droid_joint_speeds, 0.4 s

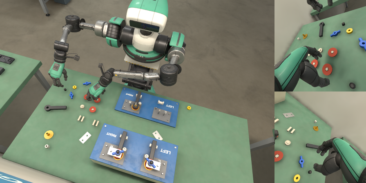R joints 144 94 -119 118 -105 73 -149, 479 -401 153, 1 -1 -100, 100 -9 1, 32, tips 15 23 125, 24 71 126, 6 70 125, -10 40 66, -21 39 60. L joints 112 2 -103 90 72 -52 56, 461 -204 64, -1 -1 -100, -72 69 0, 72, tips 15 -3 125, 24 -91 126, 6 -91 125, -10 -40 66, -22 -39 60. Torso joints 203. Base. Camera 912 128 990, -52 -8 -85, -27 96 8

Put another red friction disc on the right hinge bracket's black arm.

[-0.01, 0.00, -0.01, -0.01, 0.00, -0.01, 0.00, 0.66, 0.000, 0.000, 0.000, 0.000, 0.000, 0.000, 0.000, 0.000, 0.000, 0.000, 0.000, 0.000, 0.000, 0.000, 0.000, -0.04, -0.02, -0.05, -0.02, -0.04, 0.05, 0.01, 0.25, 0.000, 0.000, 0.000, 0.000, 0.000, 0.000, 0.000, 0.000, 0.000, 0.000, 0.000, 0.000, 0.000, 0.000, 0.000, 0.003, 0.000, 0.000, 0.000]
